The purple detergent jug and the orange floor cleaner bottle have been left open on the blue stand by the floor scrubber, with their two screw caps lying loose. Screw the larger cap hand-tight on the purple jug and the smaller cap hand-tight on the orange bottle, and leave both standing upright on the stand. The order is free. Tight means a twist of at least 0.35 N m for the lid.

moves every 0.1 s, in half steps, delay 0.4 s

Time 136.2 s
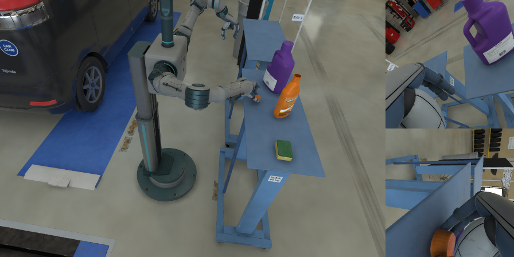C547 R600709509570571504493502600033t514515622i524562623m506563624r492528564l483531556e512645427 L560649568500600500405500467051t515485622i524419623m506419623r492469578l482468570e515629640

Rt500497500i500505501m500504500r499500500
Rt500496499i501511500m500507499r500500501l500500501
Rt501485499i501524500m500523499r500500503l500500502
Rt501485499i501528498m500525499r500502508l499500508
Rt501493500i499531495r499501507l500499509
Rt500502500i497522495l499501509
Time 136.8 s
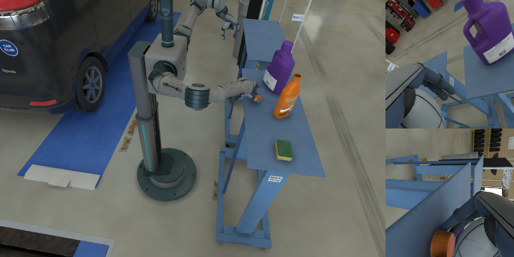C547 R600709509570571504493502600037t514513623i524564623m506565624r492528565l483531556e512645427 L560649568500600500405500467051t515485622i524419623m506419623r492469578l482468570e515629640

Ri498503499r499501503
Rt500503500i500493502r500501503l500502505
Ri501490503r500501503l500501502
Ri501494502r500501503l500501502
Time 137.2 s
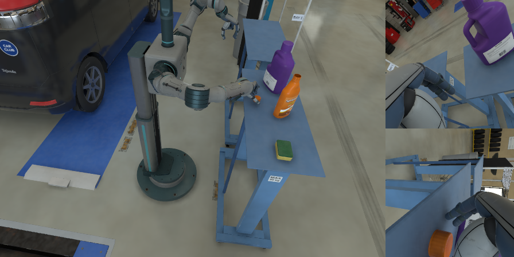C547 R600709509570571504493502600074t515499622i525588623m506587623r492529570l483531561e512645427 L559649568500600500405500467051t515485622i524419623m506419623r492469578l482468570e515629640

Rl500501502
R500496500 L503502495
R492484499 L513514482500502500500
R483470497 L524526463500506500500
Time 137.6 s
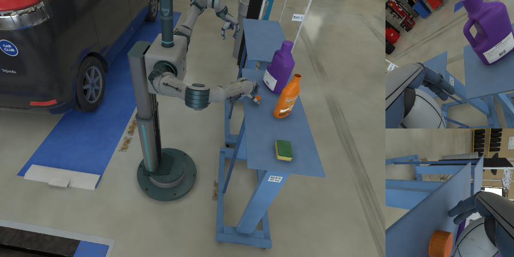C547 R600709509570571504493502600075t515503622i524594622m506592623r492530576l482532568e512645427 L560649568500600500405500467051t515485622i524419623m506419623r492469578l482468570e515629640

R480456489500498498500 L537538445500508500500
R481448481501496494500 L547546431500508500500
R490452465504494487500 L552552424500508500500e563494451
R502462453505492483500 L554552422500510498500
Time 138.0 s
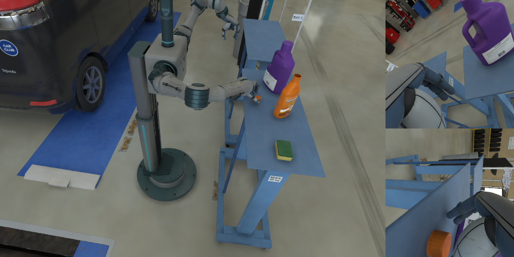C547 R600708510570571504493502600073t515504622i524592622m506592623r491531578l482532570e511645426 L560649567500600500405500467052t515485622i524419623m506419623r492469578l482468570e516629639

R513478447505492481500 L554552424498510498500
R519486446503492479500 L552552426498510498500
R523492445503492479500 L550552427498510498500e557514442
R525496445504492477500 L550550427498510498500e557520440
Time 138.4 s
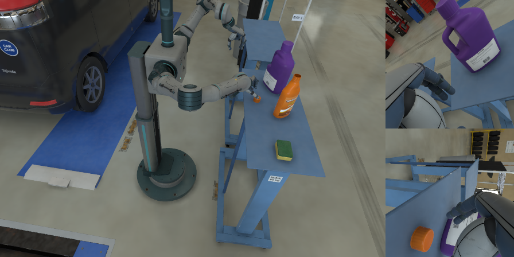C547 R596697506574567506490501600073t515504622i524592622m506592623r491531578l482533570e503645421 L570659553499600501404499473052t515485622i524419623m506419623r492469578l482468570e527626630

R525498445505490479500 L552550426498510498500e550522439
R527498445505490479500 L552552424498510498500e546526437
R527498447504490477500 L552552424498510498500e544530436
R524498449503492479500 L551550428498508498500e538532437
